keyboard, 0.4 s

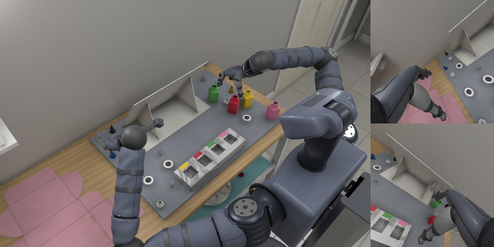R 186 827 932, 0 100 0, -67 0 74, 96, tips 15 -12 123, 23 106 124, 6 106 125, -10 39 71, -21 38 62. L -198 856 634, 0 100 0, 67 0 -74, 96, tips 15 12 123, 21 -106 124, 4 -106 125, -13 -107 122, -28 -104 102. Base. Camera 1985, 0 74 67, 100 -1 0

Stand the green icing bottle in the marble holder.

R> a9 r5 w21 e5 x25 thumb 0 17 1 index 1 -18 1 middle 0 -17 0 ring 0 1 -4 little 0 1 -3
